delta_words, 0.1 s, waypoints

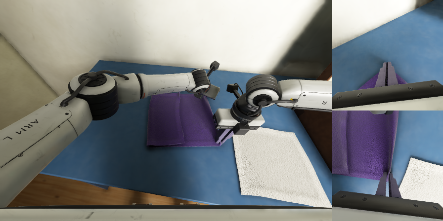R 212 463 223, -4 100 1, 100 4 0, 9. L 206 459 478, 39 74 55, 81 1 -58, 4. Base. Head 0 52. Camera 478, 0 78 62, 100 0 0

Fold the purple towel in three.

R left 10 up 20 tipaway 0 close 1 L left 15 up 15 tipaway 0 close 1 B500500500 E498499
